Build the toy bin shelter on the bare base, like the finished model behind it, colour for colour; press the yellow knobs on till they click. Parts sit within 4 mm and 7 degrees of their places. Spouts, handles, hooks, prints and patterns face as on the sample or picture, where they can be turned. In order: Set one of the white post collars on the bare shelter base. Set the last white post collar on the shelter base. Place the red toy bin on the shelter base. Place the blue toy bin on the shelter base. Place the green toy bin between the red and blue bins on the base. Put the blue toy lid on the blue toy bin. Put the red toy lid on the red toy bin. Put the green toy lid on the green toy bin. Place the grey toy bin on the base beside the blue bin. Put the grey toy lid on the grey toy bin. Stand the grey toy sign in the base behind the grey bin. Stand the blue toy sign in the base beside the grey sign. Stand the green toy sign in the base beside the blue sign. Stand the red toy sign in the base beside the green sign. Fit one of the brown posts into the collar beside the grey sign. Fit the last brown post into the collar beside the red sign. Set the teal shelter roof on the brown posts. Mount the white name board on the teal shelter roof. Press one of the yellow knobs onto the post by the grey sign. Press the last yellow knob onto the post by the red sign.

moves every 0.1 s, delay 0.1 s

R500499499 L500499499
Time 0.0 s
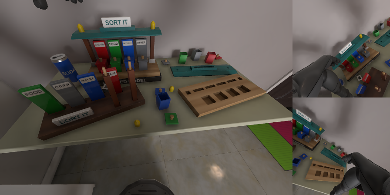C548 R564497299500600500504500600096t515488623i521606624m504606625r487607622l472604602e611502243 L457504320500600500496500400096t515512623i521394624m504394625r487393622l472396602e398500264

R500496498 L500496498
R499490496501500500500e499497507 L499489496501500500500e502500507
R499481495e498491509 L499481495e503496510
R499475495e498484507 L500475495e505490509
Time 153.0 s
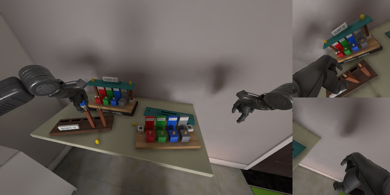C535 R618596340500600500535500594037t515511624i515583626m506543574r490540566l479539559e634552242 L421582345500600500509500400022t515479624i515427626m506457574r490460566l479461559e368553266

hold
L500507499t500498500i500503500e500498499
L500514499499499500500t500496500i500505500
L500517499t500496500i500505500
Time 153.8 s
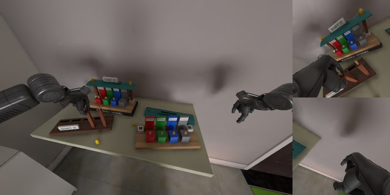C535 R618596340500600500535500594037t515511624i515583626m506543574r490540566l479539559e634552242 L421589345500600500510500401013t515474624i516435626m506457574r490460566l479461559e368554265

Lt500496500i500506500
Lt500495500i500505500
Lt500495500i501505500
Lt500497499i501504499
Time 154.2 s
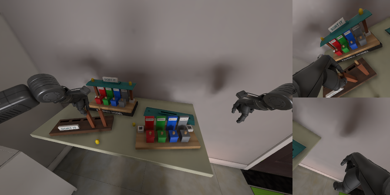C535 R618596340500600500535500594037t515511624i515583626m506543574r490540566l479539559e634552242 L421589345500600500510500401006t515470625i516441626m506457574r490460566l479461559e368554265

L500497500t500493498i501508497m500500498r500499498l500499499
L500487500t501489496i502511495m501500497r500500497l501500497
L501474498501501500500m501500497r500500497l501500497
L510471489501505500500t501487496i501511496m500500497r500500497l501499497
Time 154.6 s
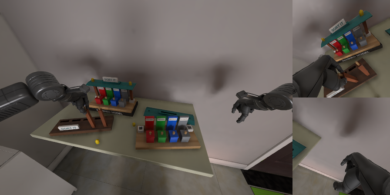C535 R618596340500600500535500594037t515511624i515583626m506543574r490540566l479539559e634552242 L421584345500600500510500400005t515470624i517442625m507456572r490460563l479461557e368553266

L521474479500509500500t501488497m500500497r500500497l501500497
L535483474499514500500m500500497r500500497l500500498
L546488475500517500500i502512496m500500497r500500497l500500498
L553492477500518500500e510490518
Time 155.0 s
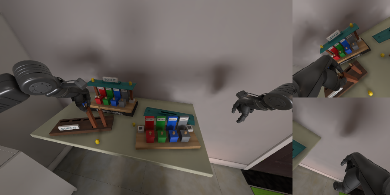C535 R619596340500600500535500594037t515511624i515583626m506543574r490540566l479539559e634552242 L434576336500600500492500400005t515469624i516442625m507456568r490460560l479460554e369550268

L555492479500518500500m500500497r500499497l500499498e513488523
L556492482499518499500e518489528
L557492484499519499500m500500497e522490530
L557491486500519499500r500499499l500499499e526489532
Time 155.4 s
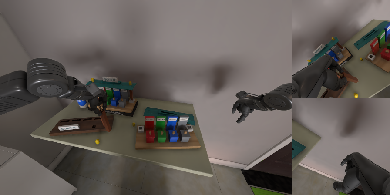C535 R618596340500600500535500594037t515511624i515583626m506543574r490540566l479539559e633552242 L456573328500600500468500405005t515470624i516442625m507456565r490459557l479459552e376546278

L558491487500519500500e529488533
L558492488500518500500t502488497m500499498r500499499l500499499e534489534
L558491489500518499500e536489532
L557491490500518499500e539491530
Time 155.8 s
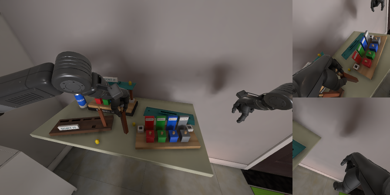C535 R618596340500600500535500594037t515511624i515583626m506543574r490540566l479539559e633552242 L480570323499600500444500417006t515469624i516442625m507455563r490458556l478458551e390541292

L557491491500519499500r499499499e542491528
L557494493500519500500e545494527
L557494495500518499500e548495524
L559495496500518499500e550497522
